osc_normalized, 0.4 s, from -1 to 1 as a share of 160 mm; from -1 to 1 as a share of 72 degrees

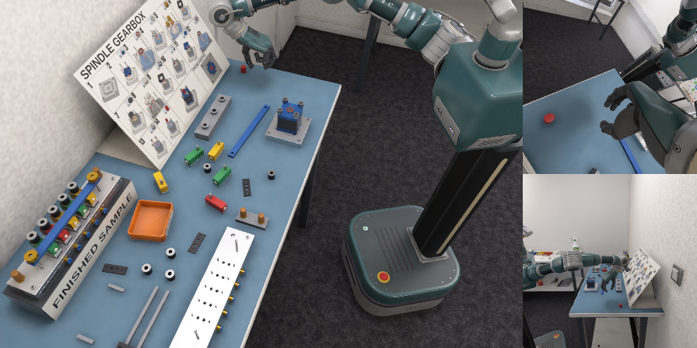R 540 -352 97, -1 3 -100, -100 7 1, 28, tips 15 25 124, 24 68 125, 7 69 125, -10 40 66, -21 39 60. Base. Camera 713 699 915, -11 -60 -79, -99 17 0

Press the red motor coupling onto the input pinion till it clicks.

[0.164, -0.375, -0.089, -0.002, -0.007, 0.430, 0.41, 0.000, 0.000, 0.000, 0.000, 0.000, 0.000, 0.000, 0.000, 0.000, 0.000, 0.000, 0.000, 0.000, 0.000, 0.000, 0.000, 0.000, 0.000]
